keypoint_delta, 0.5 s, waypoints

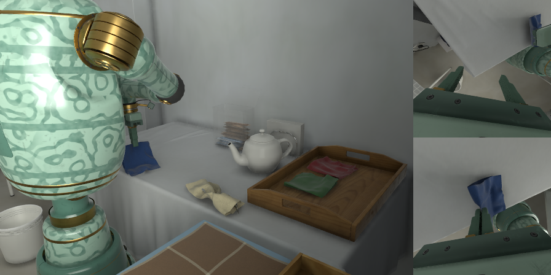R -293 403 1195, 6 99 -9, 57 -11 -82, 3. L -442 211 1388, 1 100 0, 2 0 -100, 81. Base. Camera 495, -1 31 95, 100 5 0

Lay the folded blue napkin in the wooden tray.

R517444477488500514495502508 L500500500
